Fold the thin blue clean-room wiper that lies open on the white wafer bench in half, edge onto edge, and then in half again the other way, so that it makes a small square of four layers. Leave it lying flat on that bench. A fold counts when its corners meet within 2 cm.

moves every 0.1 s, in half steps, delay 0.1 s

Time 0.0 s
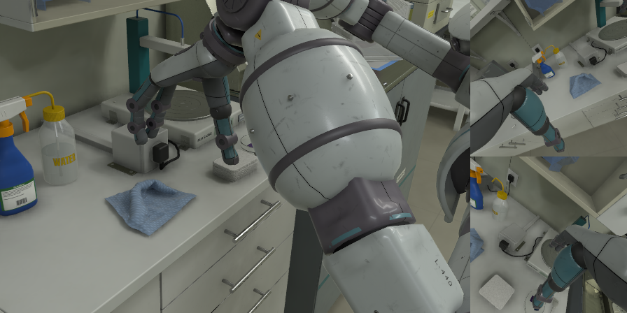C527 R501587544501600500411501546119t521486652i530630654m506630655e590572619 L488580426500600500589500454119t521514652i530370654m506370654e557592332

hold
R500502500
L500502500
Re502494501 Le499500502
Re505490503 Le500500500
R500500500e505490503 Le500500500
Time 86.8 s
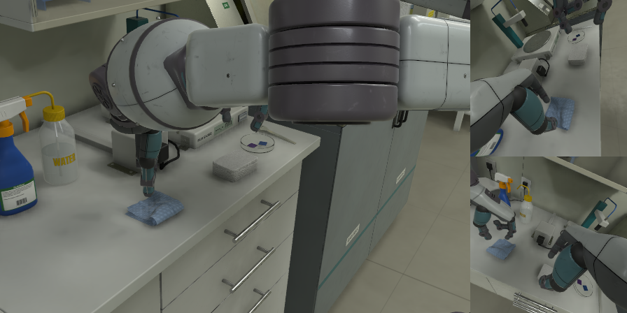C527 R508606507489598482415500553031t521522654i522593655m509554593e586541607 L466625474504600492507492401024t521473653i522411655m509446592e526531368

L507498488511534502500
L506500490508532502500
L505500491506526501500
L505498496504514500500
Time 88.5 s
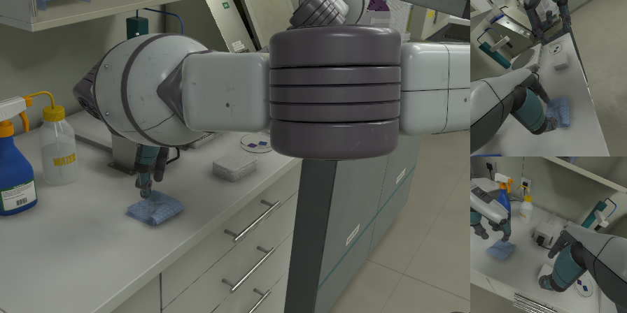C527 R508605507489598482415500553031t521522654i522593655m509554593e586541607 L467624472500600500478500402025t521473653i522410655m509446592e526537365

L488514519504522498500t500510500i499490500
L486514522504524498500t500511500i500489500
L487516520504524498500t500511500i500489500
L487514520504524498500t500510500i500490500
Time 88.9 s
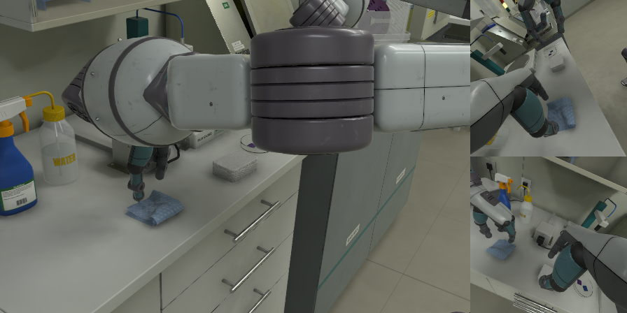C527 R508606507489598482415500553031t521522654i522593655m509554593e586541607 L465627476501600502464503407042t521485653i521399655m509446592e522540372

L487514520504524498500
L489514522503522499500
L490516517503518499500
L493516512503514499500
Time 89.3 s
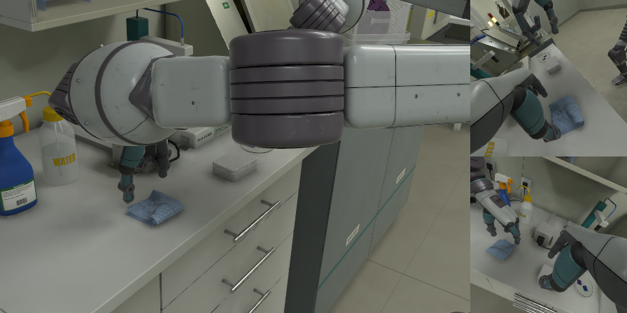C527 R508605507489598482415500553031t521522654i522593655m509554593e586541607 L462629480503600505449506414056t521494653i521389655m509446592e517543381

L495516509503510499500
L497518505500506500500
L499518502
L500514500
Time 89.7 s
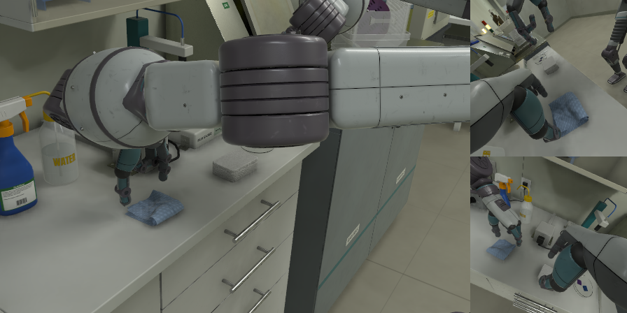C527 R508605507489598482415500553031t521522654i522593655m509554593e586541607 L461633482504600506442507419057t521495653i521389655m509446592e515545386

L501512498
L500506500
hold
hold
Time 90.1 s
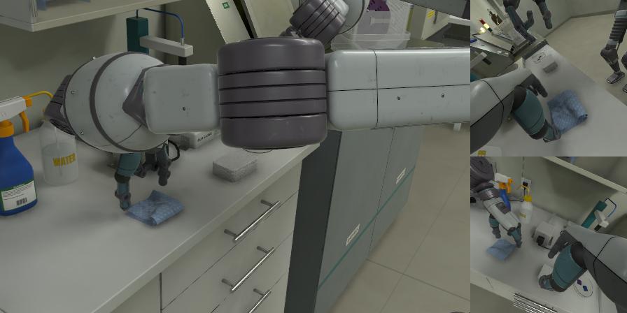C527 R508605507489598482415500553031t521522654i522593655m509554593e586541607 L461635482504600506442507419057t521495653i521389655m509446592e514546386

hold
L503506499500496500500t500498500
L505512496503494499500t501500500i500501500
L505516496503494499500
L501514498500498500500
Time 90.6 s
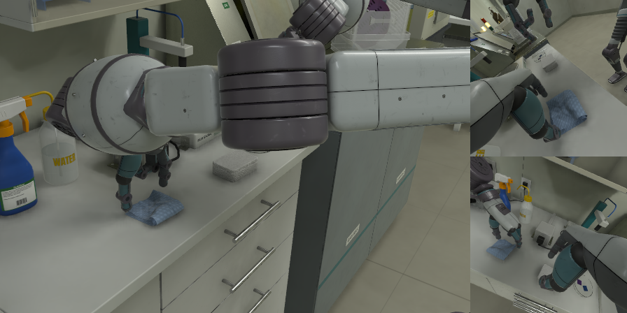C527 R508606507489598482415500553031t521522654i522593655m509554593e586541607 L462636482504600506444507418056t521494653i521389655m509446592e515547385

hold
L499504502500500500500t499498500
L499502497
L499502494501502498500t500495500i501504500m500500499
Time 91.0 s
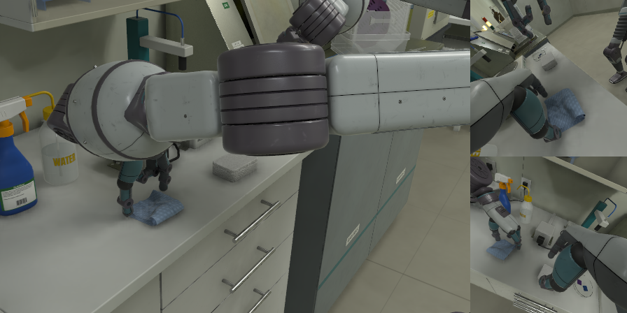C527 R508606507489598482415500553031t521522654i522593655m509554593e586541607 L462638482504600506445508417056t522494653i521390655m509446592e515548385

L499500494501504498500t500497500i500502500m500500501
L499500494501504498500t500496500i500504500m500500501
L499500494500506500500t500498500i500501500
Lt500495500i500505500m500500497
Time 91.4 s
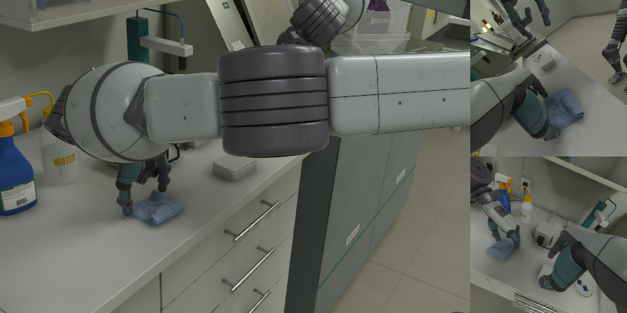C527 R508606507489598482415500553031t521522654i522593655m509554593e586541607 L462638481505600507443509418050t521490653i521393655m509446593e515548386

L499500497501504498500t501491500i501509500m500501496
L499500494501504498500t501490500i501510500m500501496
Lt501490499i501509499m500500496
Lt500493499i500506499m500500496
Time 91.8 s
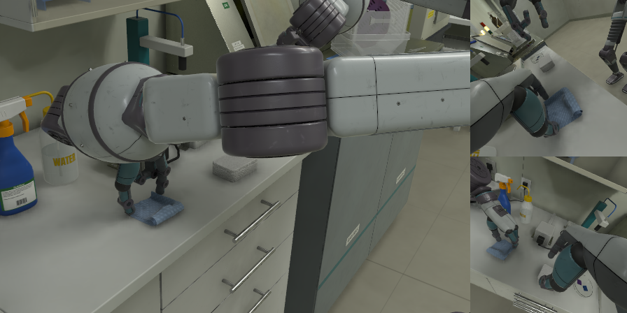C527 R508605507489598482415500553031t521522654i522593655m509554593e586541607 L461638480506600507441509420037t522482653i522402655m509447589e514549386

L500494500m500500496
L500486500t499499500m500500496
L500480500m500499498
L503476499500498500500t500500501i500500501m500499500
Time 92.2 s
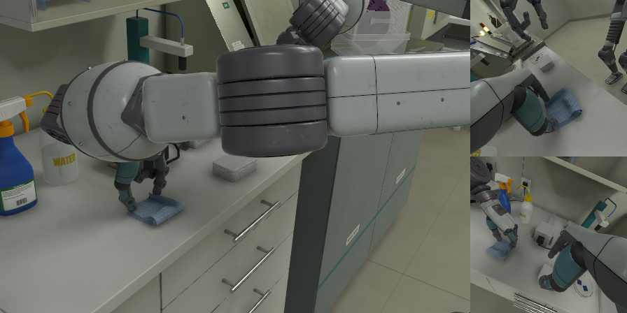C527 R508606507489598482415500553031t521522654i522593655m509554593e586541607 L461637480506600507440509420028t522475652i522407654m509446584e514548386

L506474494499492502500t500502501i499498501m500499503
L507472488496484502500t500503500m500500506
L512472481494474501500t500507500i500494500m500500507
L515472479493466503500t500502500i500499500m500500506
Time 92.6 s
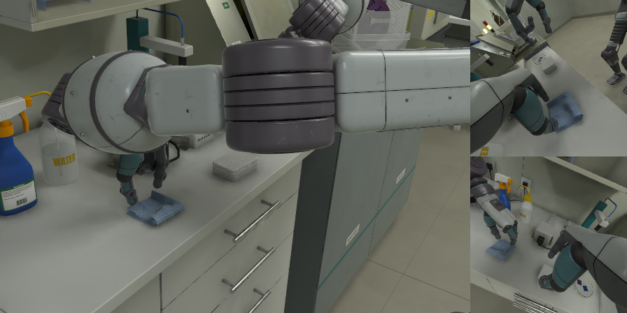C527 R508606507489598482415500553031t521522654i522593655m509554593e586541607 L462632479505600506445508417031t521477653i521406655m509446587e516545382

L519472477492462505500t500503500i500498500
L519472477492464505500t500499500i500501500
L517474480495468504500
L512480484496474502500
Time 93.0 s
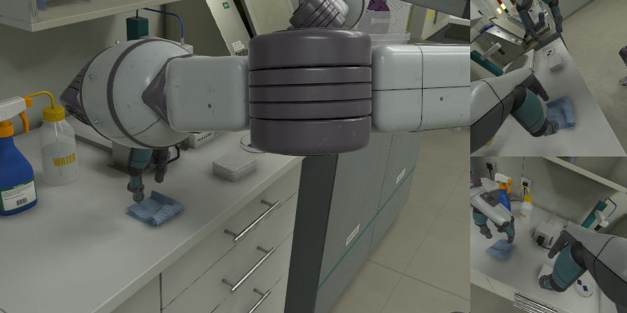C527 R508605507489598482415500553031t521522654i522593655m509554593e586541607 L465626474501600501467501406036t521481653i521403655m509446592e523539370

L508490491497484501500
hold
hold
hold
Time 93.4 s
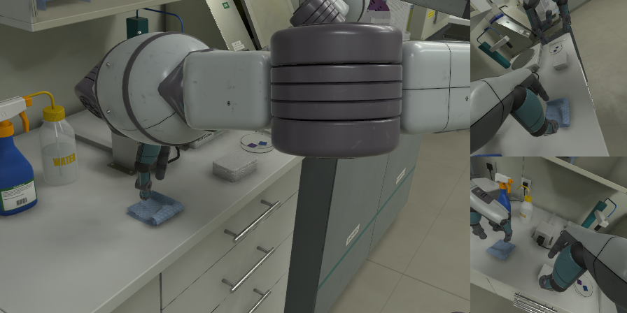C527 R508605507489598482415500553031t521522654i522593655m509554593e586541607 L467624471500600499480499402035t521480653i521404655m509446592e527537365

L503506499500508500500t500499500i500502500
L509512501500516500500t500495500i500506500
L512518503500524500500t500492500i501509500
L514520504500528500500t500491500i501506500
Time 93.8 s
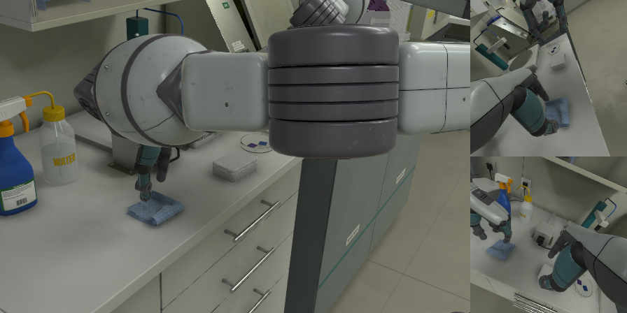C527 R508605507489598482415500553031t521522654i522593655m509554593e586541607 L468625471500600499474499403032t521478653i521406655m509446592e526537366

L514524504501528498500t500497500i501506500
L514522504500528500500t500497500
L515522502500528500500t500500499
L515522502498528499500t500495499i500505499m500500498
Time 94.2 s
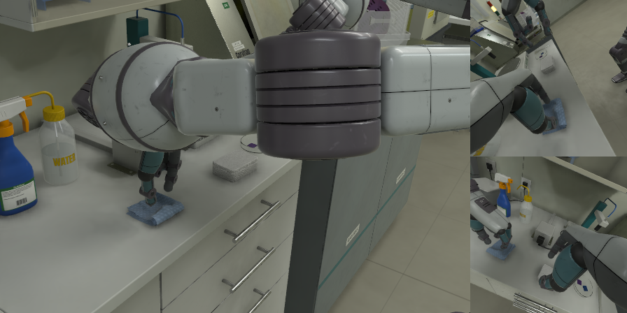C527 R508606507489598482415500553031t521522654i522593655m509554593e586541607 L471629472500600500456500410021t521471653i523414655m509446592e523540369

L511522502498522499500t500499500i499500500m500500501
L508522502500514500500i500502500m500500501
L503520502500506500500t500497500i500504499m500500498
L503520499t500500501i500499500m499500500
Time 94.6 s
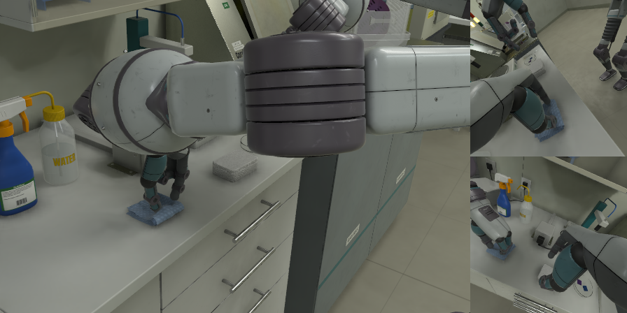C527 R508606507489598482415500553031t521522654i522593655m509554593e586541607 L473634473499600500442499418018t521469653i523416655m509446593e521541373

L500518500m500500501
L500518500m500500502
L500516500
L500512500
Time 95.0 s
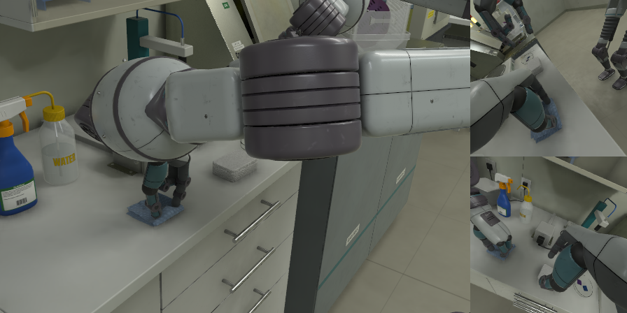C527 R508605507489598482415500553031t521522654i522593655m509554593e586541607 L473638473500600499442499419018t521469654i523416655m509446593e520543374

L500508500
L501504498
L499496497t500500499
L498486499t500501499i500499500
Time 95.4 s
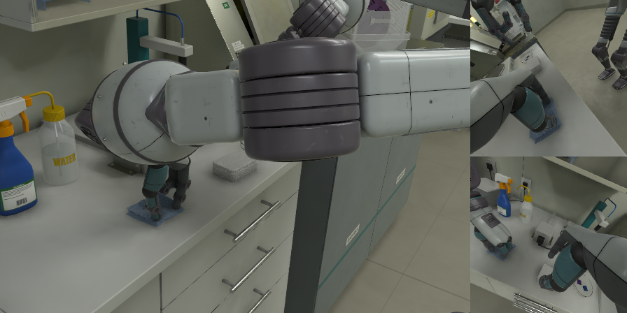C527 R508605507489598482415500553031t521522654i522593655m509554593e586541607 L474639473499600499442499419018t521469654i523416655m509446593e520543374

L497476501
L496470502501502498500t500502500i499498500
L488474504504502498500t500503500i499496500
L475482510505502496500i499497500
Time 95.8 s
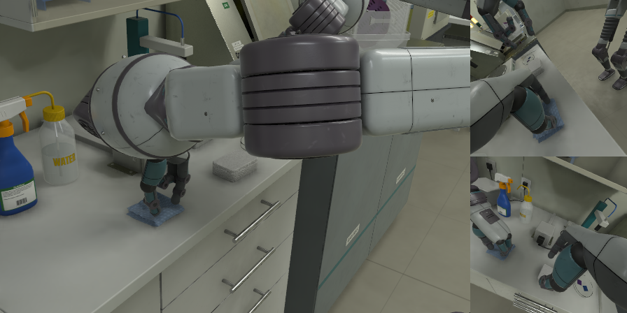C527 R508606507489598482415500553031t521522654i522593655m509554593e586541607 L473635473500600500441500419019t521470653i523415655m509446593e520542374

L461494514506504494500t500505501i499495500
L452502517509504494500t500502501i500498500
L452508517509504494500t500504500i499496500
L460508515508504495500t500506500i499494500
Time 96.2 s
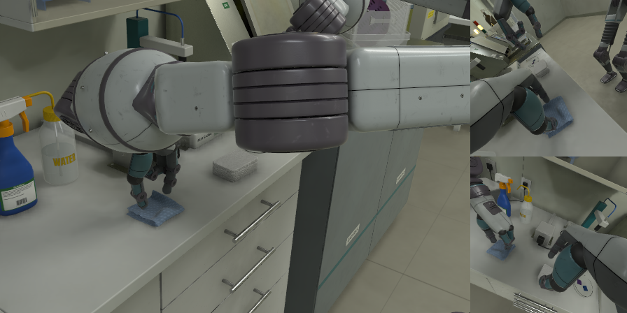C527 R508606507489598482415500553031t521522654i522593655m509554593e586541607 L466633475504600504440506421026t521474653i522410655m509446593e517543379

L474510512t500507500i499493500
L483510508
Li500498500
L497502501
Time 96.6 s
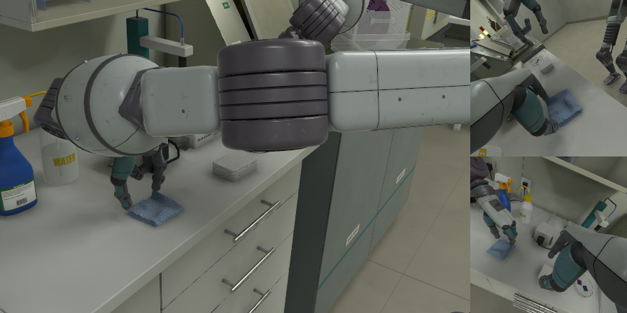C527 R508605507489598482415500553031t521522654i522593655m509554593e586541607 L460635478506600508438510422036t521481653i521403655m509446593e514547386

hold
hold
L502506501
L502512501497500501500
L502516501496500502500
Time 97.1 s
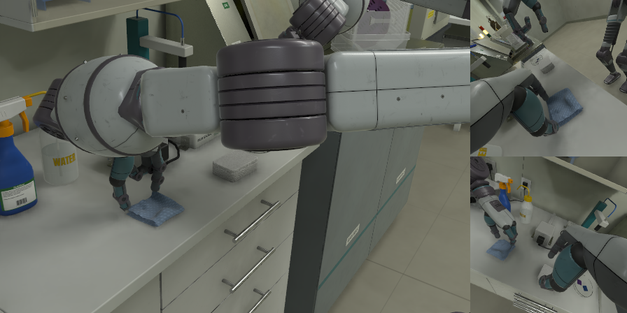C527 R508605507489598482415500553031t521522654i522593655m509554593e586541607 L460635478506600508438510422037t521481653i521402655m509446593e514547387

L502514501
L502512501498500503500
L500510500t500499500i500501500
hold
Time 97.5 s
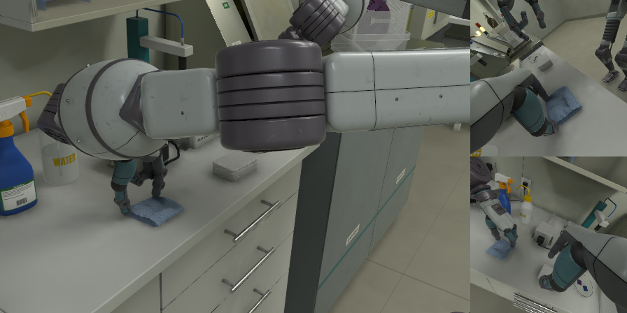C527 R508606507489598482415500553031t521522654i522593655m509554593e586541607 L460638479504600506438507422037t521481653i521402655m509446593e514547387

L501502503500502500500t500498500i500502500
L502502504501504498500t501496500i501503500m500500499
L501502503501504498500t501492499i501507499m500500497
L501502503501504498500t501489499i501510499m500501496
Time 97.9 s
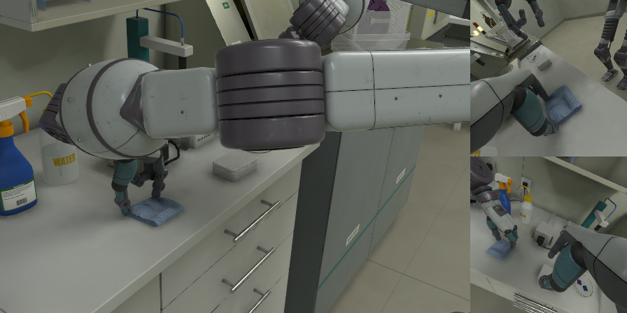C527 R508605507489598482415500553031t521522654i522593655m509554593e586541607 L460639479504600505437507423035t521480654i521404655m509446593e514547388

L501502503500504500500t501490499i501509499m500500496
L501502503500504500500t500494499m500500496
L501500503500504500500m500500496
Lt499500500m500500496
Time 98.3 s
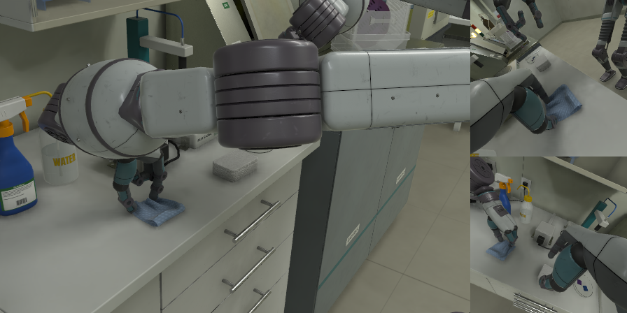C527 R508606507489598482415500553031t521522654i522593655m509554593e586541607 L460639479504600505435507424019t522469652i523415654m509446588e513548389

Li499499501
L500494500m500499499
L500486500t500501501m500500502
L500478500m500500503
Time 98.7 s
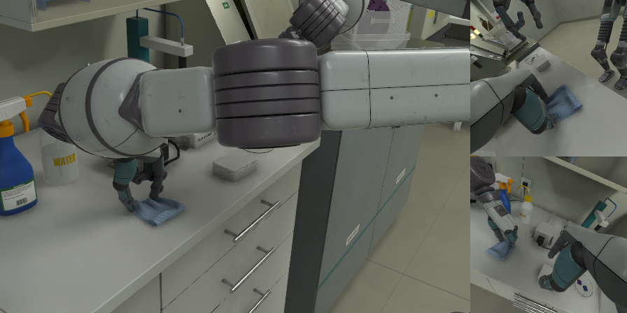C527 R508606507489598482415500553031t521522654i522593655m509554593e586541607 L460639480505600505434507425019t522469652i522414655m509446584e513548390

L500474500
L503472495500496500500t500502500i500498500m500500503
L508470486500488500500t500501500i500499500m500500503
L516468474498478499500t500505500i500495500m500499504
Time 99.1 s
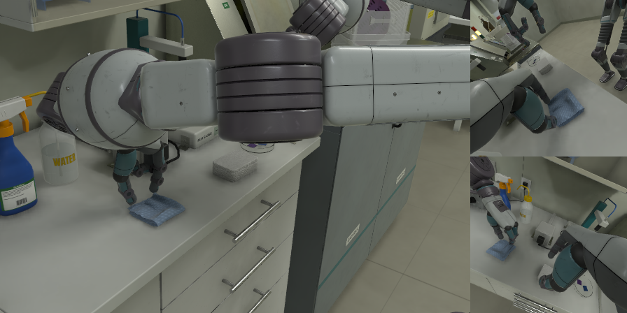C527 R508605507489598482415500553031t521522654i522593655m509554593e586541607 L461633479504600505435507425020t522470653i522413655m509446587e514545388

L524462465497472501500t500502500i500499500m500500503
L530462459497466501500t500505500i499496500m500500503
L531460458497464501500t500502500i499499500
L528460458497464501500t500505500i499496500m500500502
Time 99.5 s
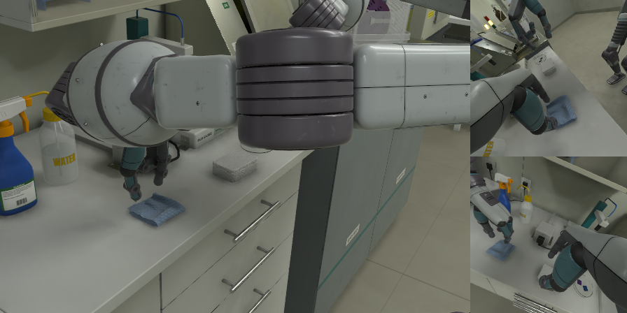C527 R508606507489598482415500553031t521522654i522593655m509554593e586541607 L465626473503600504450505413025t521474653i522410655m509446591e520540374

L528460458497464501500t500501500i500499500
L528462458497464501500t500504500i500496500
L528462458497464501500t500501500i500499500
L530462459497464501500t500504500i500496500
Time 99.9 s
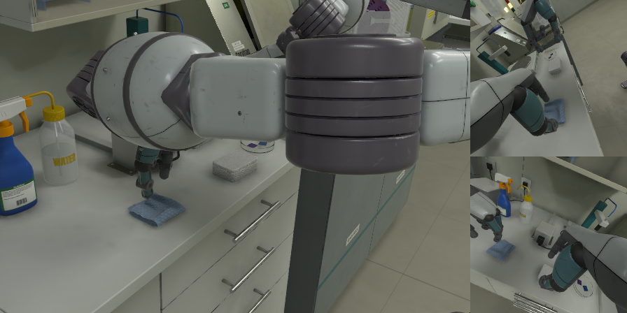C527 R508606507489598482415500553031t521522654i522593655m509554593e586541607 L471618464501600502474503403031t521477653i522407655m509446593e531537358

L530462459497466501500t500501500i500499500
L525466464497470501500t500504500i499496500
L518472471497474501500t501507500i500494500
L509486485t500506500
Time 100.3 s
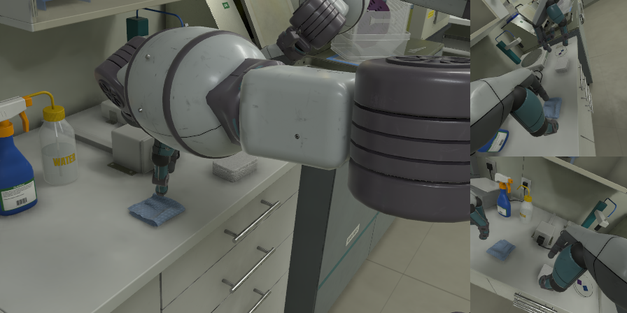C527 R508605507489598482415500553031t521522654i522593655m509554593e586541607 L476611456500600501498501400035t521480653i521404655m509446593e543538345

Lt500504500
L500500500498500499500
hold
L500500500500500500500
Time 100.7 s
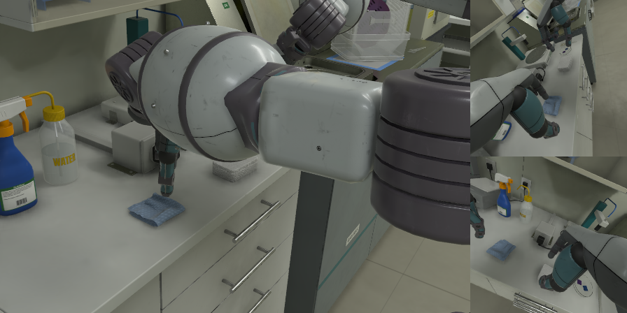C527 R508606507489598482415500553031t521522654i522593655m509554593e586541607 L478609454500600499505499400044t521486653i522398655m509446593e546539342

hold
hold
hold
hold
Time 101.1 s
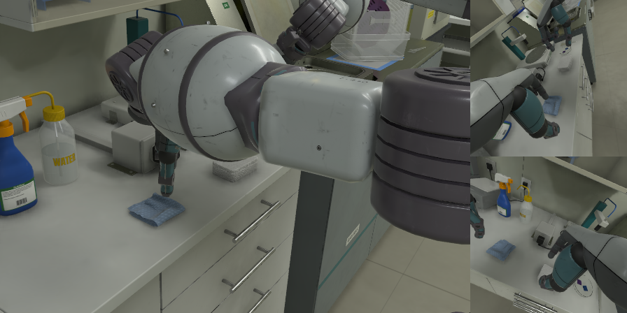C527 R508605507489598482415500553031t521522654i522593655m509554593e586541607 L478609454500600499505499400044t521486653i522398655m509446593e546539342

hold
hold
hold
hold
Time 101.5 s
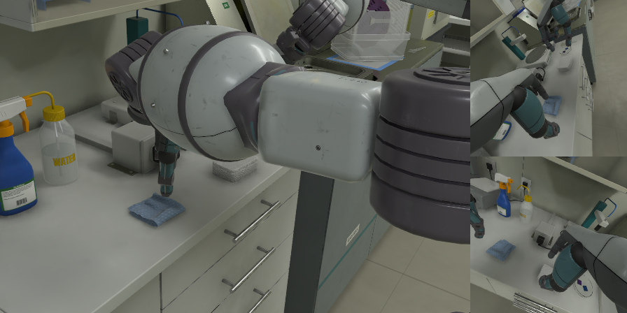C527 R508605507489598482415500553031t521522654i522593655m509554593e586541607 L478609454500600499505499400044t521486653i522398655m509446593e546539342

hold
hold
hold
hold
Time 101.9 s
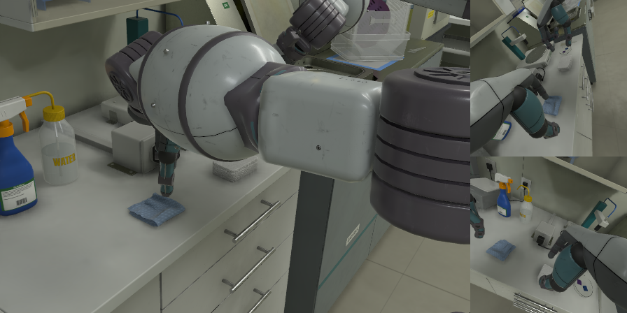C527 R508605507489598482415500553031t521522654i522593655m509554593e586541607 L478609454500600499505499400044t521486653i522398655m509446593e546539342

done
